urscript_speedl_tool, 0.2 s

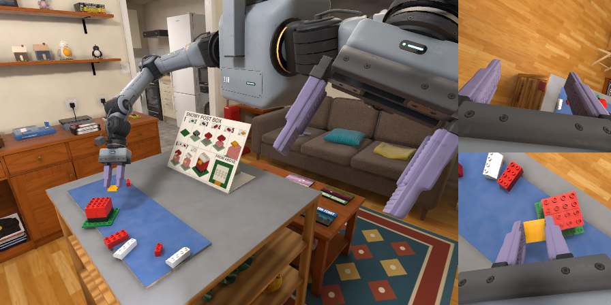R -408 423 773, 1 81 -59, -100 0 -2, 31. L 94 100 202, -53 80 -27, -77 -32 55, 94. Base. Camera 551, -1 38 93, 100 2 0

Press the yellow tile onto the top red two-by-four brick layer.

speedl(in_tool([-0.028, 0.176, 0.032, 0.14, 0.00, -0.18]), a=5) # right
rq_move(210) # right
speedl(in_tool([0.000, 0.000, 0.000, 0.00, 0.00, 0.00]), a=5) # left
rq_move(0) # left
set_base([0.000, 0.000, 0.00])
